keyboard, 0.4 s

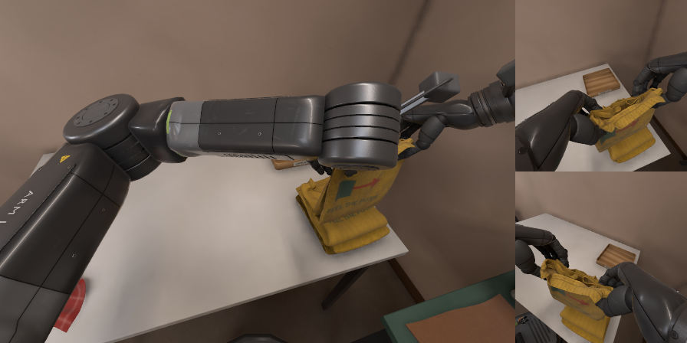R 269 297 327, -39 89 -24, -42 7 91, 7, tips 16 43 122, 21 67 124, 4 63 125, -12 71 121, -28 64 109. L 168 297 289, 45 89 6, 26 -7 -96, 9, tips 15 -42 122, 21 -63 125, 4 -71 124, -12 -63 122, -27 -66 109. Base. Head 0 42. Camera 1349, 0 72 69, 100 0 0

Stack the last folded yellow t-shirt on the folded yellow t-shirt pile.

R> a1 r1 s3 x2 L> a1 r1 s3 x4 B 16 -3 -1.3
